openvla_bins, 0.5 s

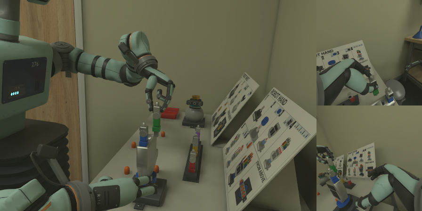R -56 143 461, 8 13 99, 100 -3 -8, 63, tips 12 1 104, 18 77 105, 3 77 105. L -1 5 606, -16 94 -29, -97 -10 20, 7, tips 13 -25 104, 13 -51 105, 5 -37 53. Base. Camera 411, 4 -96 -26

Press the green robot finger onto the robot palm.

128 128 128 128 128 128 202 128 128 128 128 128 128 128 128 128 109 135 126 128 128 128 0 128 128 128 128 128 128 128 128 128 128 128 128
